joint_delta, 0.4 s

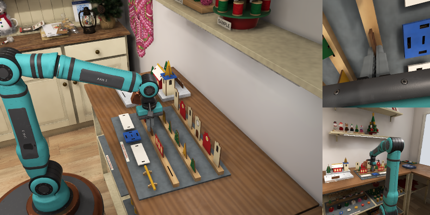R joints 30 -6 115 0 70 -100, 511 -255 51, 0 0 -100, -94 34 0, 3. Base. Camera -140 -1181 893, 51 66 -54, 78 -62 -2

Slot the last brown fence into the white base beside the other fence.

R460458493500550540497 B500500500
